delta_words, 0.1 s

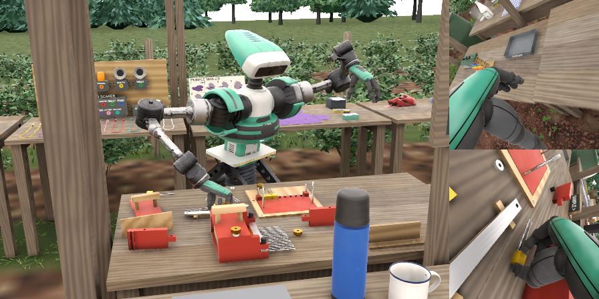R -24 649 1411, 7 93 -37, 98 0 19, 7, tips 15 31 124, 15 62 125, 7 44 66, -10 41 58, -21 40 53. L 552 352 1915, 0 100 0, -71 0 71, 96, tips 15 12 123, 21 -106 124, 4 -106 125, -13 -107 122, -28 -104 102. Base. Camera 1505, -1 28 96, 100 3 0

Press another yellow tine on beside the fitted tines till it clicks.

R up 8 close 7t503519494i503481493m500500498r500501499l500501498 L right 0 B500500500
